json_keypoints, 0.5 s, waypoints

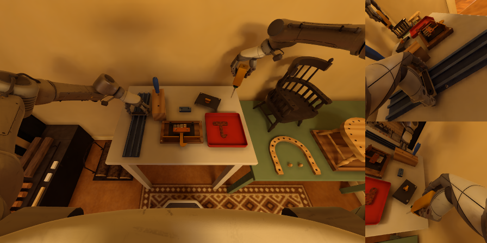R 739 -290 223, 4 -2 -100, 43 90 0, 36, tips 14 23 134, 24 75 135, 7 75 136, -10 75 131. L 648 258 21, 0 -1 -100, 1 100 -1, 88, tips 10 1 134, 25 -102 135, 7 -103 135, -11 -43 71. Base. Head 0 55. Camera 130 0 681, 57 0 -82, 0 -100 0
{"right": {"points": [734.3, -287.9, 343.1, 726.5, -315.2, 223.3, 750.6, -265.0, 223.2], "thumb": [14.1, 23.2, 133.7], "index": [24.5, 74.9, 135.5], "middle": [6.8, 75.4, 135.5], "ring": [-10.5, 75.3, 131.4]}, "left": {"points": [648.0, 259.0, 141.0, 648.7, 311.4, 20.4, 647.1, 203.7, 21.6], "thumb": [10.1, 1.4, 133.8], "index": [25.2, -102.2, 135.3], "middle": [6.6, -102.7, 135.4], "ring": [-10.6, -43.4, 71.3]}, "base": [0.0, 0.0, 0.000], "head": [0.000, 0.959]}

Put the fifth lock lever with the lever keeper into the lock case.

{"right": {"points": [733.9, -287.8, 344.4, 729.4, -308.3, 224.5, 747.0, -271.6, 224.5], "thumb": [20.1, 62.2, 119.7], "index": [22.4, 52.1, 127.5], "middle": [6.4, 63.3, 131.4], "ring": [-10.3, 70.0, 130.2]}, "left": {"points": [648.0, 258.4, 140.5, 648.6, 302.0, 20.0, 647.3, 211.9, 21.1], "thumb": [10.1, -7.6, 134.5], "index": [25.3, -97.1, 136.2], "middle": [6.6, -98.1, 135.5], "ring": [-10.6, -43.4, 69.3]}, "base": [0.0, -0.1, 0.000]}
